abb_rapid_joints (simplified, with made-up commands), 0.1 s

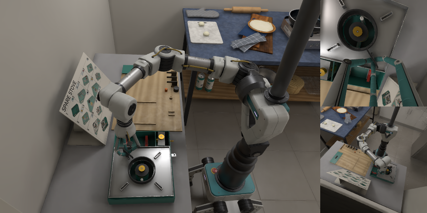R joints 106 16 -90 71 -85 89 -108, 636 50 96, 5 7 -100, 96 -29 2, 0, tips 0 -6 198, 8 4 200, -4 1 199. Torso joints 227. Base. Camera 563 550 963, -9 -66 -75, -100 9 4
MoveAbsJ [106.0,16.2,-89.7,71.2,-84.6,89.3,-108.1], v10, fine, tool0;
g_MoveTo 0.0;
Set_thumb [0.0,-5.6,198.0];
Set_index [7.9,4.3,199.7];
Set_middle [-4.2,1.3,198.7];
Set_torso [227.3];
Set_base [0.0,0.0,0.0];

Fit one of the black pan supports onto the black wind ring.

MoveAbsJ [105.9,16.3,-89.8,71.3,-84.7,89.1,-108.0], v10, fine, tool0;
g_MoveTo 8.6;
Set_thumb [0.0,5.7,193.4];
Set_index [-11.4,-7.3,190.7];
Set_middle [11.9,-6.1,191.6];
Set_base [0.0,-0.2,0.0];
